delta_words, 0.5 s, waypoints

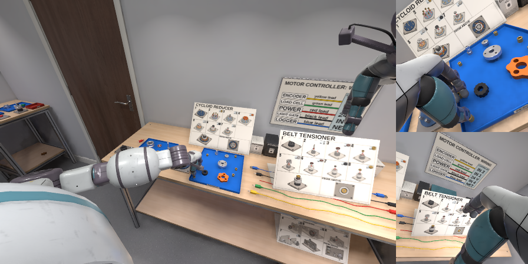R 402 184 367, 0 100 0, 66 0 75, 119, tips 21 -13 152, 30 130 154, 6 130 155. L -13 626 614, 4 99 12, -32 13 -94, 19, tips 20 -38 153, 33 -78 155, 9 -77 154. Camera 666, 0 53 85, 100 0 0

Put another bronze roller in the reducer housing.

R right 0 L right 27 down 1 near 9t502500500
